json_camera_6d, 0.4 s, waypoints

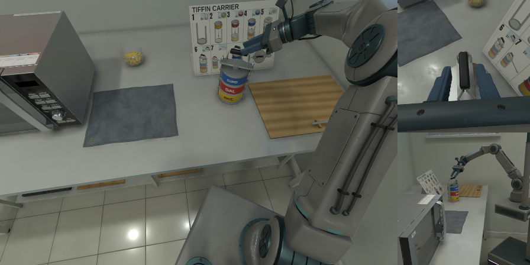R 169 -305 657, -78 9 62, 30 -81 50, 35. Base. Camera 649, 0 -53 -85
{"arm": {"position": [0.169, -0.305, 0.657], "rotation": [-0.547, -0.580, -0.603, 0.304, -0.809, 0.503], "gripper": 0.035}, "base": [0.000, 0.000, 0.000]}

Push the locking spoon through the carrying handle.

{"arm": {"position": [0.258, -0.290, 0.631], "rotation": [-0.638, -0.538, -0.551, 0.253, -0.822, 0.510], "gripper": 0.038}, "base": [0.000, 0.000, 0.000]}
